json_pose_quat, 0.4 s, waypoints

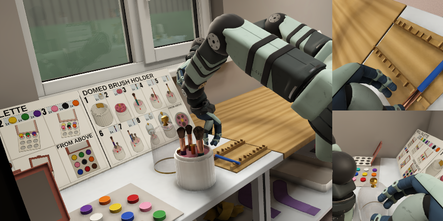R 539 -176 238, -49 52 -71, 71 70 2, 18, tips 13 24 104, 20 55 106, 5 55 105, -8 34 55. L 457 -101 60, 11 26 -96, 36 89 28, 21, tips 12 -23 105, 20 -56 105, 6 -56 106, -8 -34 55. Base. Camera 91 809 469, 48 -83 -28, -88 -46 -12
{"right": {"position": [0.539, -0.176, 0.238], "rotation": [0.350, -0.354, -0.853, -0.158], "gripper": 0.018, "thumb": [0.013, 0.024, 0.104], "index": [0.020, 0.055, 0.106], "middle": [0.005, 0.055, 0.105], "ring": [-0.008, 0.034, 0.055]}, "left": {"position": [0.457, -0.101, 0.060], "rotation": [0.029, 0.188, 0.972, 0.139], "gripper": 0.021, "thumb": [0.012, -0.023, 0.105], "index": [0.020, -0.056, 0.105], "middle": [0.006, -0.056, 0.106], "ring": [-0.008, -0.034, 0.055]}, "base": [0.000, 0.000, 0.000]}

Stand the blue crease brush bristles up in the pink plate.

{"right": {"position": [0.538, -0.176, 0.239], "thumb": [0.013, 0.025, 0.104]}, "left": {"position": [0.457, -0.099, 0.054], "rotation": [0.030, 0.189, 0.972, 0.138], "index": [0.020, -0.057, 0.105], "middle": [0.005, -0.055, 0.106], "ring": [-0.008, -0.034, 0.056]}}
